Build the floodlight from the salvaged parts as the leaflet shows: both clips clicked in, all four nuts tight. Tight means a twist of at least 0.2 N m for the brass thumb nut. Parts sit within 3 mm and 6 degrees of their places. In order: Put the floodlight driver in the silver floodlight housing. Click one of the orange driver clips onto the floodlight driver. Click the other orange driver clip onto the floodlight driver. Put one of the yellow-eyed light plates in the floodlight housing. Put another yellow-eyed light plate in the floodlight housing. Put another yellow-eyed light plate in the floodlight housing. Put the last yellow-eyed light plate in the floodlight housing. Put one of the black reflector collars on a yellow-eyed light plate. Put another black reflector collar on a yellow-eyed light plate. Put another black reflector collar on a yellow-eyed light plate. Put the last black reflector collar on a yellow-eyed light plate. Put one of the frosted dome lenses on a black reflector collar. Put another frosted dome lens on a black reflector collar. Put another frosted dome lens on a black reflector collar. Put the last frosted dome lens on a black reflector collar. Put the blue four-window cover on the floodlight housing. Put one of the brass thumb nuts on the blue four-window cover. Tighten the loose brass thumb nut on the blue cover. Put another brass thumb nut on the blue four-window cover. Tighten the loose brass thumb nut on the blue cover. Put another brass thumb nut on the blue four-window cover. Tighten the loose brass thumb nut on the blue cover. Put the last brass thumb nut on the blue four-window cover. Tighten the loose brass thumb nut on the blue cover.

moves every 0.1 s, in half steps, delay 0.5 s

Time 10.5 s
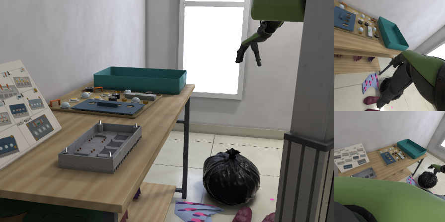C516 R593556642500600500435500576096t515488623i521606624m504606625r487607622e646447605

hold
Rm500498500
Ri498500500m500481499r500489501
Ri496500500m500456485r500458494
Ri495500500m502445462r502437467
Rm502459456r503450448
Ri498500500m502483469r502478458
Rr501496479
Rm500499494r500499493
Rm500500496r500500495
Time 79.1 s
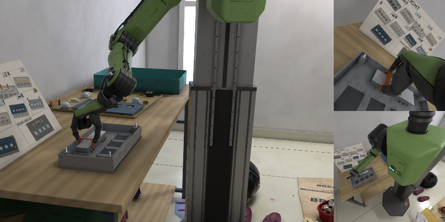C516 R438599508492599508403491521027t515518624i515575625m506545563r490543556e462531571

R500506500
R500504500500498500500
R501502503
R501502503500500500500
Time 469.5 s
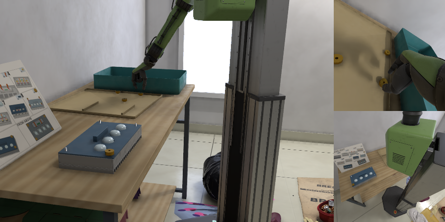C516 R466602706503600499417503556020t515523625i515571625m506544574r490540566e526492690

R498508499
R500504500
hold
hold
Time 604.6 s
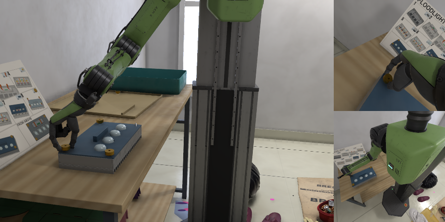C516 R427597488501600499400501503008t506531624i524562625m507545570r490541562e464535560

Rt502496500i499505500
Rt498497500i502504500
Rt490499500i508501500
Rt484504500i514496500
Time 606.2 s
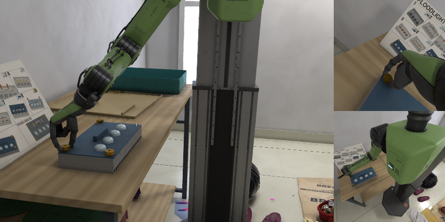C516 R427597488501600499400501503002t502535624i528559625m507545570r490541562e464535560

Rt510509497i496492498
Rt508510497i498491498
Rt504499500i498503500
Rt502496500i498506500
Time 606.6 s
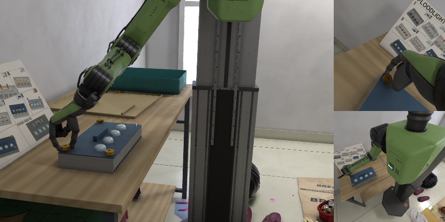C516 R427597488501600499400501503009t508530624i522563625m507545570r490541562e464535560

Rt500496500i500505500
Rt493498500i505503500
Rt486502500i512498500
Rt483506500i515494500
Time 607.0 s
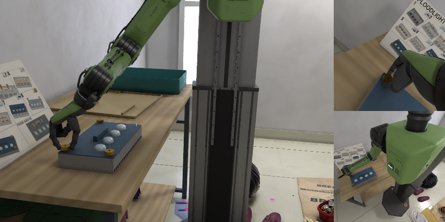C516 R427597488501600499400501503012t516528624i515565625m507545570r490541562e464535560

Rt488508500i512492500
Rt496509499i504491499
Rt505510499i497490498
Rt508511499i494490498
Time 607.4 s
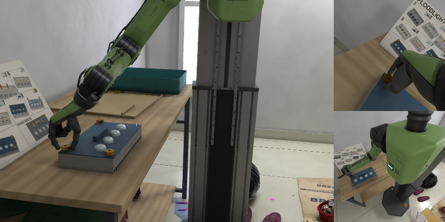C516 R427597487501600499400501503018t513524624i518570625m507545570r490541562e464535560

Rt509506500
Ri495494498
Rt509504499i495495497
Rt510505498i494495497
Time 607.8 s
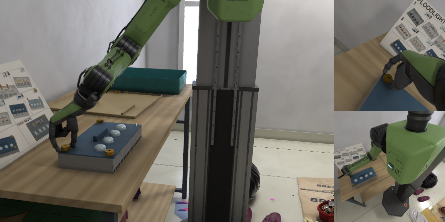C516 R427597488501600499400501503004t499533624i531560625m507545570r490541562e464535560

Rt511505498i493495497
Rt512506498i493494498
Rt511508498i493493498
Rt510509497i495492497
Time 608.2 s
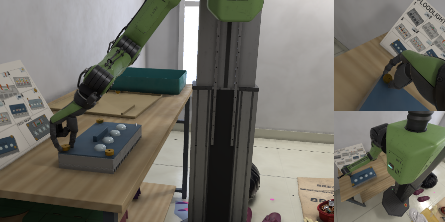C516 R427597488501600499400501503003t502534624i528560625m507545570r490541562e464535560

Rt508510497i497491498
Rt504499499i498502500
Rt503497499i499505500
Rt502496500i499505500
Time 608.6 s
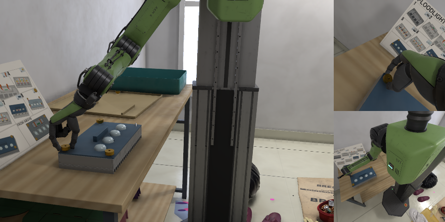C516 R427597488501600499400501503010t509529624i520564625m507545570r490541562e464535560

Rt496497500i503504500
Rt489500500i510500500
Rt484505500i515495500
Rt485508500i514492500
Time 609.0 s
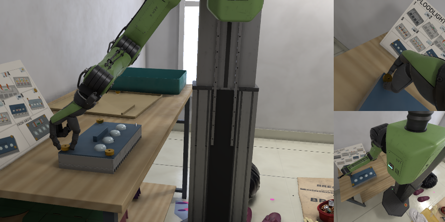C516 R427597488501600499400501503013t516527624i515566625m507545570r490541562e464535560

Rt493509500i507492499
Rt501510500i499491499
Rt507511499i494490498
Rt509507500i494492498
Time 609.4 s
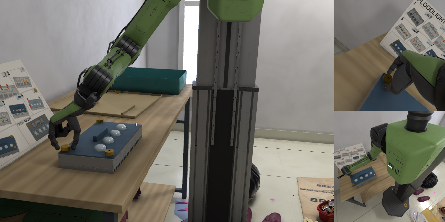C516 R427597488501600499400501503018t509525624i522569625m507545570r490541562e464535560

hold
Rt509504499i495494498
Rt510505498i495495497
Rt511505498i494495497
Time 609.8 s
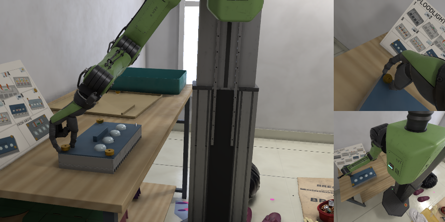C516 R427597488501600499400501503002t500535624i530559625m507545570r490541562e464535560

Rt511506498i493494497
Rt511507498i493494498
Rt511508497i494493497
Ri496492498
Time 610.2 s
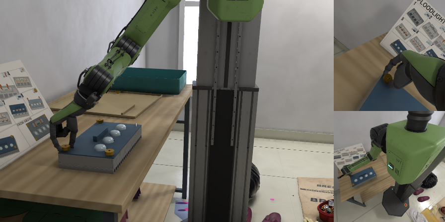C516 R427597488501600499400501503004t503533624i527560625m507545570r490541562e464535560

Rt505500499i497501500
R501500498t503498500i498504500
Rt502496500i498505500
Rt499497500i500504500
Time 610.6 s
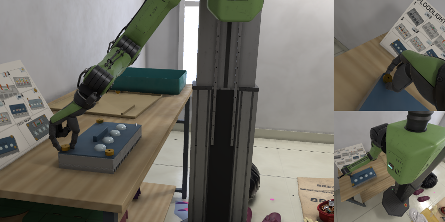C516 R427597488501600499400501503010t510529624i519564625m507545570r490541562e464535560

Rt492499500i507502500
Rt486503500i514497500
Rt484507500i516493500
Rt489508500i510492500
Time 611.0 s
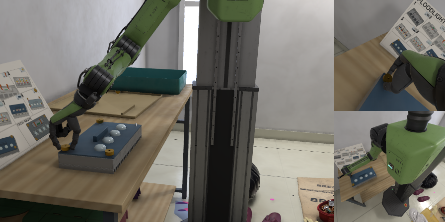C516 R427597488501600499400501503015t516526624i515567625m507545570r490541562e464535560

Rt498509500i502491499
Rt505510499i495490498
Rt508511499i493490498
Rt508506499i495494498
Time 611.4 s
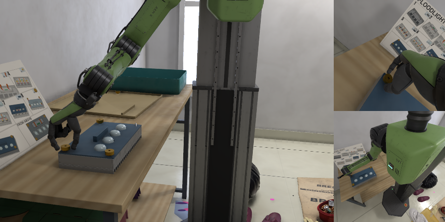C516 R427597487501600499400501503016t506526624i525568625m507545570r490541562e464536560

Rt509505500
Rt510505499i495495497
Rt510505498i494495497
Rt511505498i493495498
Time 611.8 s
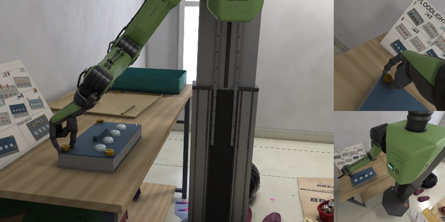C516 R427597487501600499400501503002t500535624i529558625m507545570r490541562e464536560

Rt511507498i493494498
Rt511508498i494493498
Rt510509497i495492497
Rt508510497
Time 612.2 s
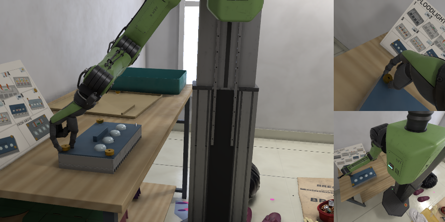C516 R427597488501600499400501503005t503533624i526561625m507545570r490541562e464536560

Rt504499499i498502500
Rt502496499i499505500
Ri499506500
Rt495498500i504504500
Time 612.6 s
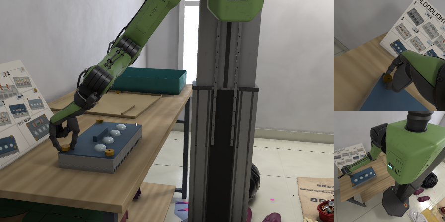C516 R427597488501600499400501503011t512529624i518564625m507545570r490541562e464536560

Rt487501500i511499500
Rt483506500i516494500
Rt486508500i513492500
Rt495509500i505492499
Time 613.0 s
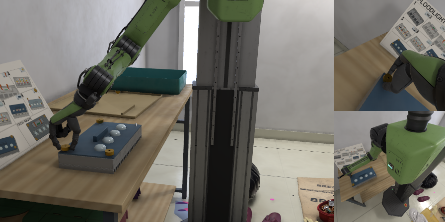C516 R427597488501600499400501503015t517526624i515567625m507545570r490541562e464535560

Rt503510500i497491499
Rt508510499i494489498
Rt509506500i495493499
Ri496494498
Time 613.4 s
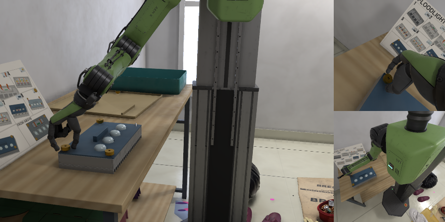C516 R427597487501600499400501503013t502527624i529566625m507545570r490541562e464536560

Rt509504499i495495497
Rt510505498i495495497
Rt511505498i494495497
Rt511506498i493494498
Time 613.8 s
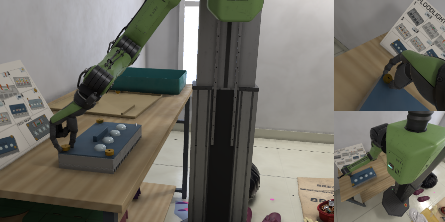C516 R427597487501600499400501503001t500535624i529559625m507545570r490541562e464536560

Rt512507498i493493498
Ri494492498
Rt509510497
Rt504500500i497501500
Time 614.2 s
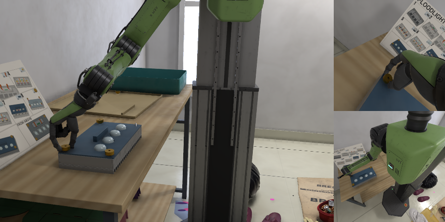C516 R427597488501600499400501503006t504532624i526561625m507545570r490541562e464536560

Rt503497500i498504500
Rt503496500i499505500
Rt498497499i502504499
Rt491499500i509501500
